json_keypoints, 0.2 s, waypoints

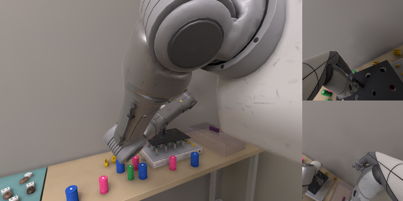R 485 -180 530, 0 0 -100, 100 0 0, 104, tips 9 -10 133, 25 112 135, 7 113 135, -11 113 131. L 612 -27 152, 0 0 -100, -98 -17 0, 0, tips 17 -40 133, 17 -61 135, 7 -49 67, -11 -47 60. Base. Camera -109 379 466, 88 -42 -21, -43 -90 -2
{"right": {"points": [485.3, -180.4, 649.8, 423.2, -180.4, 530.0, 546.9, -180.4, 529.7], "thumb": [8.8, -10.0, 133.1], "index": [24.9, 112.2, 134.9], "middle": [6.5, 112.7, 135.3], "ring": [-11.4, 113.1, 131.3]}, "left": {"points": [611.9, -27.4, 271.7, 602.2, -29.0, 151.7, 621.9, -25.5, 151.7], "thumb": [16.8, -39.7, 133.4], "index": [17.4, -61.1, 134.7], "middle": [6.9, -48.8, 67.2], "ring": [-10.8, -46.7, 60.2]}, "base": [0.0, 0.0, 0.000]}

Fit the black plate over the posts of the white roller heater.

{"right": {"points": [485.2, -180.2, 649.9, 423.2, -180.3, 529.9, 546.9, -180.3, 529.8]}, "left": {"points": [609.4, -25.3, 266.8, 602.1, -27.4, 146.6, 621.5, -22.7, 147.0], "thumb": [19.3, -68.7, 120.4], "index": [23.2, -33.4, 120.5], "middle": [6.8, -48.3, 67.6], "ring": [-10.8, -46.1, 60.3]}, "base": [0.0, 0.1, 0.000]}
